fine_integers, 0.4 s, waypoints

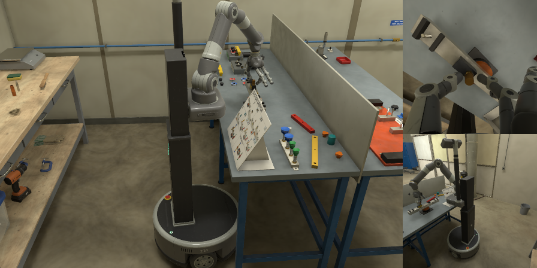R 450 366 170, 2 -3 -100, 58 -81 4, 31, tips 0 -28 176, 30 122 160, 0 27 178, -30 121 160. Base. Camera -217 -1758 1078, 12 85 -51, 99 -15 -1
45019,36643,16981,29567,9547,191,3137,0,-2809,17581,3034,12176,15972,0,2658,17795,-3034,12088,15973,0,0,0

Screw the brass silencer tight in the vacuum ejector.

45101,36716,16947,22961,21088,303,3167,0,-2759,17588,3034,12406,15700,0,2596,17793,-3034,12488,15673,5,0,-1
